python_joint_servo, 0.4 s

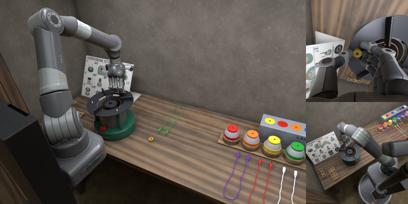R joints -53 38 -41 100 14 62 142, 572 213 1021, 0 0 -100, -94 -35 0, 23, tips 0 -23 176, 30 16 177, 0 23 179, -30 18 177. Torso joints 834. Base. Camera -260 -678 1764, 64 50 -58, 57 -82 -8
arm.servo_j([-0.933, 0.666, -0.720, 1.753, 0.247, 1.086, 2.479])
arm.gripper.move(0.023)
arm.move_thumb(0.000, -0.023, 0.176)
arm.move_index(0.030, 0.016, 0.177)
arm.move_middle(0.000, 0.023, 0.179)
arm.move_ring(-0.030, 0.018, 0.177)
torso.move(0.834)
base.move(0.000, 0.000, 0.000)

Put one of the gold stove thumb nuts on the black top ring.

arm.servo_j([-0.940, 0.648, -0.729, 1.749, 0.224, 1.109, 2.478])
arm.gripper.move(0.031)
arm.move_thumb(0.000, -0.027, 0.176)
arm.move_index(0.030, 0.019, 0.177)
arm.move_middle(0.000, 0.027, 0.179)
arm.move_ring(-0.030, 0.022, 0.177)
